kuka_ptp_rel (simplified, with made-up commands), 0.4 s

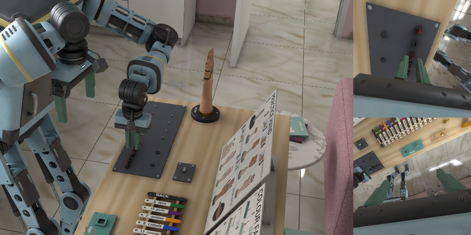R joints 125 59 -78 106 -70 115 -128, 401 -321 429, 0 0 -100, 0 -100 0, 110. L joints 79 22 -92 108 64 -87 8, 355 45 45, -1 0 -100, -98 -19 1, 18. Torso joints 489. Base. Camera 1004 -1190 1100, -31 77 -56, 92 39 3

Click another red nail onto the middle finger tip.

L: PTP_REL {A1 -0.54, A2 -0.30, A3 -0.46, A4 -0.65, A5 -0.77, A6 0.36, A7 0.15}
